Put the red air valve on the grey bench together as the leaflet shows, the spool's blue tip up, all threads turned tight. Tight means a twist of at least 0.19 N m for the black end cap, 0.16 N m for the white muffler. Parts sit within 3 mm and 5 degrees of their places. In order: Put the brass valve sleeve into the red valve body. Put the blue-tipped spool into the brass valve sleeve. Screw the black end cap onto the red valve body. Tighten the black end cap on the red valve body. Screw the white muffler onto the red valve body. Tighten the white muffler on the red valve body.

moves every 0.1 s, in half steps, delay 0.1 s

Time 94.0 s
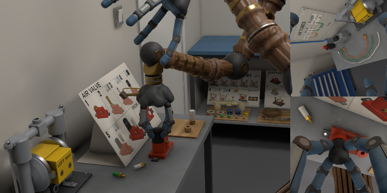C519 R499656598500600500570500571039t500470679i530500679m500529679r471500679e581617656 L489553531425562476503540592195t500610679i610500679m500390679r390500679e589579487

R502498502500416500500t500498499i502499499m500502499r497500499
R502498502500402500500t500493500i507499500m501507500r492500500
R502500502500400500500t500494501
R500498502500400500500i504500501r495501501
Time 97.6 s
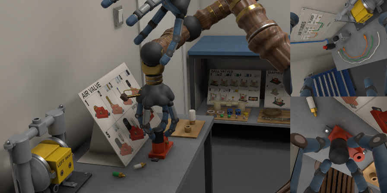C519 R499655598500600500551500586054t500463679i537500678m500537678r463500679e541583694 L489553531425561476503540592195t500610679i610500679m500390679r390500679e589579487

hold
hold
R502500502
hold
hold
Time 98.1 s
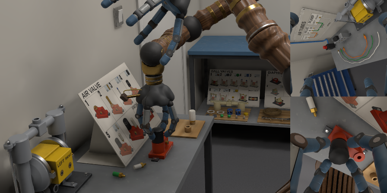C519 R499656598500600500551500586054t500463679i537500678m500537678r463500679e541583694 L489553531425562476503540592195t500610679i610500679m500390679r390500679e589579487

R502498502500502500500t500502499
R502498502500504500500t500506499i496500500m500496500r504500500
R502498502500504500500t500505500
R502498502500504502500t500504500i496500500r504500500
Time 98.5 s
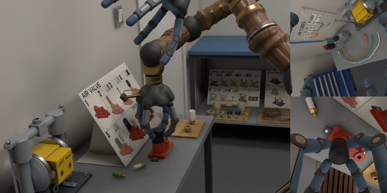C519 R499656598500600500553500585049t500467678i536500679m500536679r464500679e541583694 L489553531425562476503540592195t500610679i610500679m500390679r390500679e589579487

R502498502500504502500t500504500i496500500m500496500r504500500
R502498502500506500500t500505500i496500500m500496500r504500500
R502498502500510500500i496500500m500496500r504500500
R502498502500520500500t500499500i496500500m500496500r505500500
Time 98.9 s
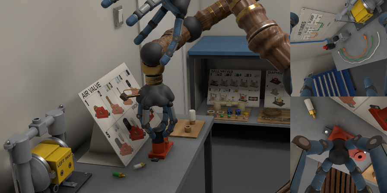C519 R499656598500600500557500582041t500471679i531500679m500531679r469500679e541584694 L489553531425562476503540592195t500610679i610500679m500390679r390500679e589579487

R504500502500552500500i500501500m499500500r505500500
R504500504500582500500t500501500i499501500m499499500r500499500
R502498502500594500500t500507498i493501497m500493497r506499497e513522488
R502498502500596500500t500512495i485500493m500486493r513499493
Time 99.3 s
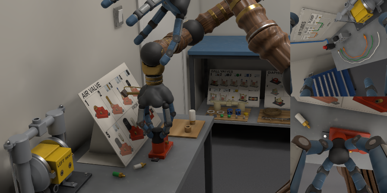C519 R500656598500600500588500548041t500470679i531500679m500530679r471501679e543587693 L489553531425562476503540592195t500610679i610500679m500390679r390500679e589579487

R502498502500598500500t500515493i479500490m500481491r519500490
R502498502500600502500
R504498502500600502500i481500491r517500491
R504498502500602500500e516520482
